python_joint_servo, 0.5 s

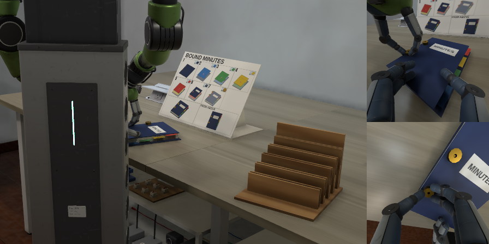R joints -16 0 71 36 -50 114, 446 -69 42, -3 -3 -100, -45 -89 4, 9, tips 0 -14 144, 12 13 146, -12 12 145. L joints -55 -8 51 152 -27 -62, 341 -84 42, 84 -40 -37, -48 -86 -15, 50, tips 0 34 146, 12 -33 147, -12 -33 147. Torso joints 795. Base. Camera -1341 -254 565, 96 -1 -28, -1 -100 2
right.servo_j([-0.274, 0.007, 1.240, 0.633, -0.876, 1.998])
right.gripper.move(0.009)
right.move_thumb(0.000, -0.014, 0.144)
right.move_index(0.012, 0.013, 0.146)
right.move_middle(-0.012, 0.012, 0.145)
left.servo_j([-0.965, -0.147, 0.895, 2.648, -0.475, -1.086])
left.gripper.move(0.050)
left.move_thumb(0.000, 0.034, 0.146)
left.move_index(0.012, -0.033, 0.147)
left.move_middle(-0.012, -0.033, 0.147)
torso.move(0.795)
base.move(0.000, 0.000, 0.000)

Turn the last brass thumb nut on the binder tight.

right.servo_j([-0.363, -0.047, 1.300, 0.186, -0.596, 2.862])
right.gripper.move(0.000)
right.move_thumb(0.000, 0.001, 0.137)
right.move_index(0.012, 0.000, 0.140)
right.move_middle(-0.012, 0.003, 0.141)
left.servo_j([-0.967, -0.144, 0.888, 2.648, -0.458, -1.089])
left.gripper.move(0.054)
left.move_thumb(0.000, 0.038, 0.147)
